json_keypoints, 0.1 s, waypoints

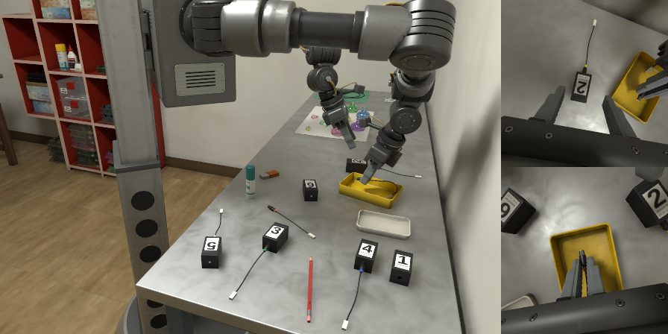R 475 -276 45, -19 29 -94, 84 54 0, 9. L 512 -138 103, 42 -28 -87, -56 -83 0, 60. Base. Camera -139 -1028 512, 31 85 -43, 94 -34 0
{"right": {"points": [496.9, -310.5, 158.1, 462.3, -284.0, 45.4, 486.7, -268.2, 45.4]}, "left": {"points": [461.8, -104.9, 207.1, 489.6, -171.2, 103.2, 533.8, -105.0, 103.2]}, "base": [0.0, 0.0, 0.000]}

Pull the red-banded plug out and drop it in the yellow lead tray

{"right": {"points": [494.6, -308.7, 151.8, 464.2, -279.7, 38.9, 481.0, -268.8, 39.0]}, "left": {"points": [460.8, -104.1, 206.5, 489.3, -170.2, 102.6, 533.4, -103.8, 103.0]}, "base": [-0.2, 0.0, 0.000]}
